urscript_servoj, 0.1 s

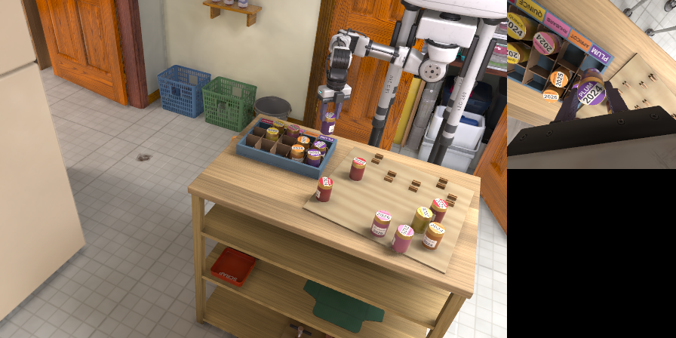R joints 90 95 -79 104 97 -100 -30, 626 -299 1019, 0 0 -100, -71 71 0, 47. Torso joints 661. Base. Camera 1989 -33 1783, -74 -30 -60, -42 91 6
servoj([1.5700, 1.6553, -1.3779, 1.8181, 1.7005, -1.7371, -0.5198])
rq_move(145)
set_torso([0.661])
set_base([0.000, 0.000, 0.0000])

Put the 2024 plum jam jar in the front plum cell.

servoj([1.5852, 1.6423, -1.3875, 1.8281, 1.6869, -1.7322, -0.5276])
rq_move(168)
